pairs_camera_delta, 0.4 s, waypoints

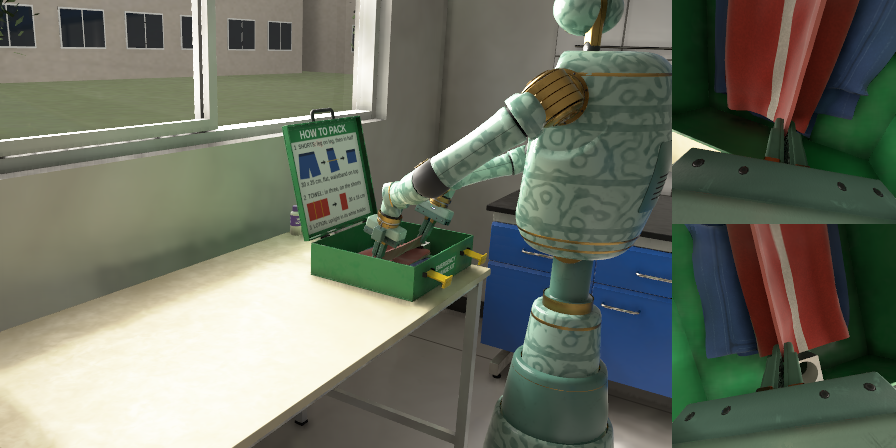R 276 47 2105, -41 90 17, -77 -43 47, 3. L 117 103 1894, -24 87 43, 77 44 -46, 3. Base. Camera 684, 3 -96 -27

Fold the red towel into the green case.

R: position x=-3 y=+4 z=+2 rotation rx=+2.5 ry=-0.2 rz=+3.6 grip=-3 | L: position x=-7 y=+2 z=+5 rotation rx=+2.7 ry=+0.1 rz=+3.5 grip=-3 | base forward=+0 left=+0 turn_left=+0.0
